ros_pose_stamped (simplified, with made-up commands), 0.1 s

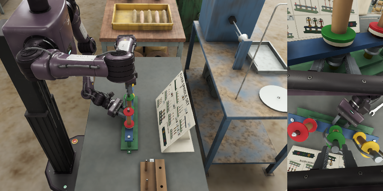R 383 -2 271, 0 0 -100, -33 94 0, 30. L 385 1 56, 88 -40 -24, -41 -91 1, 38. Base. Camera 424 -877 1124, 3 70 -72, 100 -3 2
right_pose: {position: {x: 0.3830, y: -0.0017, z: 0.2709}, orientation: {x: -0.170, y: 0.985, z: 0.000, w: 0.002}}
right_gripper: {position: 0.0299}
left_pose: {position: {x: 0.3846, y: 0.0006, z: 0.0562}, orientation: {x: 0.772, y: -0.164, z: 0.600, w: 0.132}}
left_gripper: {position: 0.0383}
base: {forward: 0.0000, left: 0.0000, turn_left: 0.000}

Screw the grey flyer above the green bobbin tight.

right_pose: {position: {x: 0.3830, y: -0.0018, z: 0.2721}, orientation: {x: -0.355, y: 0.935, z: 0.000, w: 0.001}}
left_pose: {position: {x: 0.3843, y: 0.0014, z: 0.0565}, orientation: {x: 0.771, y: -0.164, z: 0.601, w: 0.130}}
left_gripper: {position: 0.0001}
